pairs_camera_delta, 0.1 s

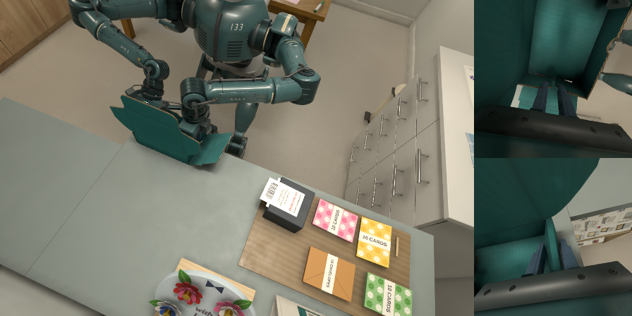R -315 -91 827, -32 87 38, -92 -38 9, 29. L -135 -61 788, -12 48 87, 38 -79 49, 19. Base. Camera 741, 10 -47 -88

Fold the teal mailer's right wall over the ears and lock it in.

R: position x=-5 y=+2 z=+0 rotation rx=-0.1 ry=-0.2 rz=+0.2 grip=-29 | L: position x=+0 y=+7 z=+11 rotation rx=+0.6 ry=+0.5 rz=-0.2 grip=+1
